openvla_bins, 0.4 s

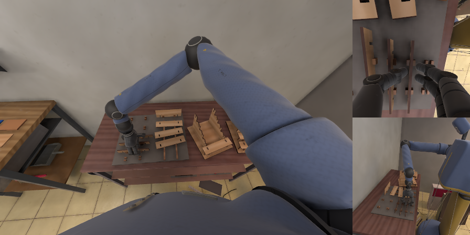R -264 209 789, 1 68 73, 7 73 -68, 18, tips 0 -21 176, 15 20 178, -15 20 178. Camera 796, 0 -63 -78

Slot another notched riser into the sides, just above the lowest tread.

128 129 130 128 128 128 21 128 131 128 128 124 128 128 124 128
